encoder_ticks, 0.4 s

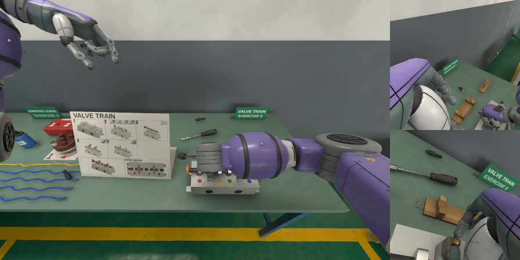R joints 81 30 -95 118 27 -98 108, 429 -62 109, 5 -2 -100, 94 -33 5, 7, tips 17 31 106, 18 60 108, 7 45 63, -10 42 56. L joints 90 41 -20 73 102 -111 13, 462 224 488, -40 -49 -77, -77 64 0, 25, tips 15 -19 125, 15 -75 125, 6 -43 74, -10 -40 66. Torso joints 513. Base. Head 0 42. Camera 117 0 575, 74 0 -67, 0 -100 0
2969,2389,968,3386,2360,930,3274,7,17,31,106,18,60,108,7,45,63,-10,42,56,3077,2511,1822,2875,3213,790,2196,25,15,-19,125,15,-75,125,6,-43,74,-10,-40,66,513,0,0,2048,2047,2530

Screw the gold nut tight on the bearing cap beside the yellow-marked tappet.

3061,2552,879,3418,2398,1398,2851,9,17,29,106,17,64,108,6,43,73,-10,40,66,3079,2512,1822,2875,3213,789,2196,25,15,-19,125,15,-75,125,6,-43,75,-10,-40,66,513,0,0,2048,2047,2529
